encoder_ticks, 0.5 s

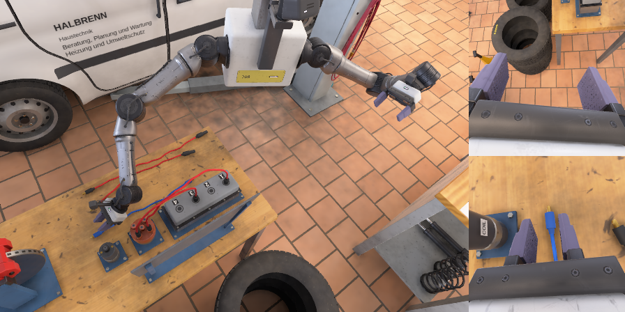R joints 62 57 -91 60 27 -53 -80, 595 -671 77, 38 -69 -61, -88 -48 0, 31. L joints 18 65 28 117 114 -91 140, 387 412 476, 45 -71 -55, -89 -36 -27, 94. Torso joints 358. Camera 1040 -337 1263, -52 16 -84, 12 99 11
2754,2701,1018,2726,2354,1444,1135,31,2249,2788,2372,3376,3350,1014,3642,94,358

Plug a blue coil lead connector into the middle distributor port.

2706,2592,1024,2489,2374,1578,1105,31,2249,2788,2372,3376,3350,1014,3641,94,358
